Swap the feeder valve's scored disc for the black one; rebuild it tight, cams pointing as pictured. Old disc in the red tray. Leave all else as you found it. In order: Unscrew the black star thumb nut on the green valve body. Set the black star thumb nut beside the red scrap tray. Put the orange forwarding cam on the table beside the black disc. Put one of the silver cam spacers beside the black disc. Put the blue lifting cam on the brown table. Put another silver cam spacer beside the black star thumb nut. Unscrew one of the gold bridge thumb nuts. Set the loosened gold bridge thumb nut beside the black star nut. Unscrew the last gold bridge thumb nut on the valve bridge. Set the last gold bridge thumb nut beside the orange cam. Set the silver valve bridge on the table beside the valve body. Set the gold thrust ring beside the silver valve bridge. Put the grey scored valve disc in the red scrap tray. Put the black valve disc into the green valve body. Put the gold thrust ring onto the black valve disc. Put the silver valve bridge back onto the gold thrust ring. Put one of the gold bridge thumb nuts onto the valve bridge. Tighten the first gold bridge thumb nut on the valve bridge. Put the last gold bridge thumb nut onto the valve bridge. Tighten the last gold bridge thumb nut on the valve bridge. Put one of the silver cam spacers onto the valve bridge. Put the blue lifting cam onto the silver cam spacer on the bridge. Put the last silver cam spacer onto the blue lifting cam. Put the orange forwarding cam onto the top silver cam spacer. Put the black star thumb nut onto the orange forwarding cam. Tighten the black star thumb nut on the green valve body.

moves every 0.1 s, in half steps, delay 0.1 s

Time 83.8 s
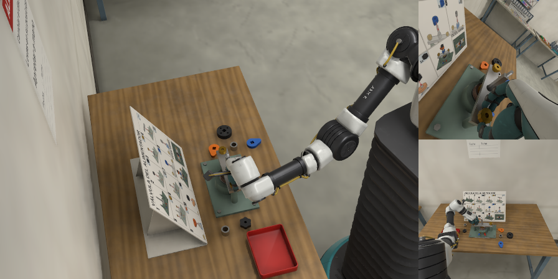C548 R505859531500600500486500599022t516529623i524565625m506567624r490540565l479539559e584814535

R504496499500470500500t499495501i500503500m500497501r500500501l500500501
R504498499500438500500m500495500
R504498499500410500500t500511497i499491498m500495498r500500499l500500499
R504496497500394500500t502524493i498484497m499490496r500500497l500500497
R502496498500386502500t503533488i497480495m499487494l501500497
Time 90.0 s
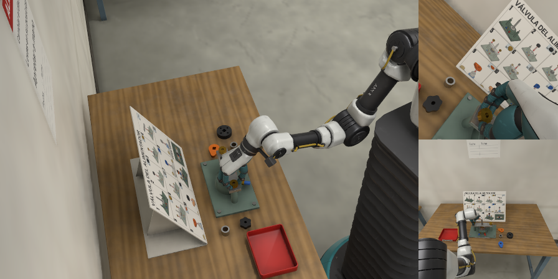C548 R505859531500600501413500450018t514530624i524563626m506562625r491541557l479540552e597831570

R504496497498384498500t503522493i498487496m499490496l500501500
R506496497500386498500t503524491i498487495m500489495r499501499
R506496497500388500500r500502499
R506496497498394498500
R506496499498406498500t504526490i497487495
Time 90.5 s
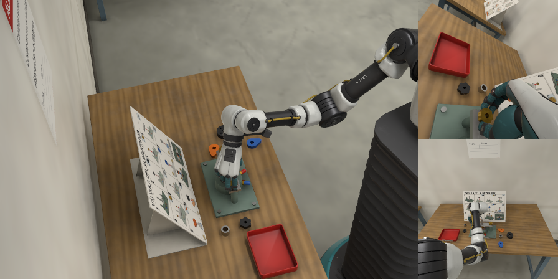C548 R505859531500600501494501400018t514529624i525562625m506562625r490542556l478542551e578819573

R506494499498432500500t504528489i497486495m499488495
R506494499500464500500t505529489i497485495
Rt505530488m499487494
hold
Rt504528490m500488495
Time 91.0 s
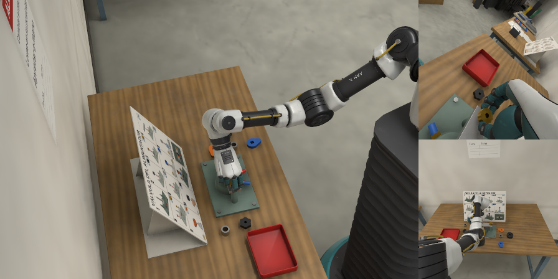C548 R505859531500600500533499406018t514530624i524563625m505562625r490543556l478542551e571812568

Rt503521493i498488496m500491496
Rt501507498i499496499m500497499
R506494499500508500500t500499500i500501500m500501500
R506494499500532500500t500497500i500503500m500503500
R504496499500562502500t500496500i500505500m500505500
R504498499502590502500t501493500i500509500m500510500r500498504l500499501
R504498499500606500500t502494500m501508500r500499503l500498505
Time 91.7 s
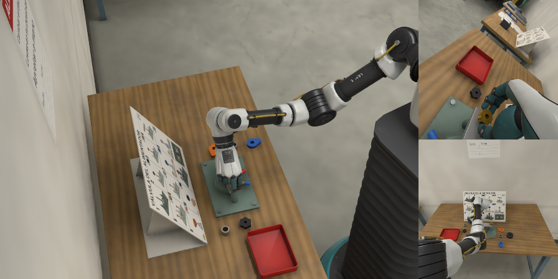C548 R505858531500600500506500400026t513525624i523567626m505566625r490543556l478542551e579820574

R502496498500612500500t501497500i500504500m501505500r500498507l500499504
R502496498498614502500t501500500l500499503
R502496498500614502500r500500504l500500502
R502498498500614502500r500500502
R502496498502614502500r500500502l501500502
